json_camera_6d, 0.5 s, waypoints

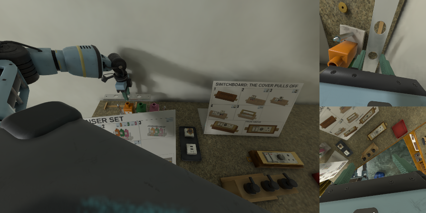R 479 -25 131, 0 64 77, 91 33 -27, 110. L -198 -67 657, 0 65 76, 1 -76 65, 41. Base. Head 25 50. Camera 583, 0 -64 -77
{"right": {"position": [0.479, -0.025, 0.131], "rotation": [0.425, -0.695, 0.580, 0.905, 0.326, -0.273], "gripper": 0.110}, "left": {"position": [-0.198, -0.067, 0.657], "rotation": [-1.000, -0.008, 0.006, 0.010, -0.763, 0.646], "gripper": 0.041}, "base": [0.000, 0.000, 0.000], "head": [0.437, 0.874]}

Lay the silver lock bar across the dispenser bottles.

{"right": {"position": [0.479, -0.024, 0.131], "rotation": [0.425, -0.695, 0.580, 0.905, 0.326, -0.272], "gripper": 0.110}, "left": {"position": [-0.111, -0.043, 0.566], "rotation": [-0.999, -0.044, 0.032, 0.054, -0.758, 0.650], "gripper": 0.031}, "base": [0.000, 0.000, 0.000], "head": [0.437, 0.874]}
